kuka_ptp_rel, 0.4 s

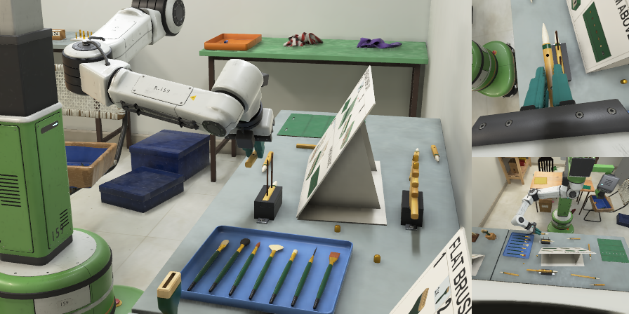R joints 97 79 -96 83 -60 94 -105, 644 -280 961, -1 66 -75, 100 1 0, 13. Torso joints 409. Base. Camera 932 -1523 1373, -24 92 -32, 97 25 -1

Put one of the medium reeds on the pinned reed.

PTP_REL {A1 -1.56, A2 -1.36, A3 -0.26, A4 5.35, A5 -1.02, A6 -3.99, A7 5.81}
GRIP(0.0)
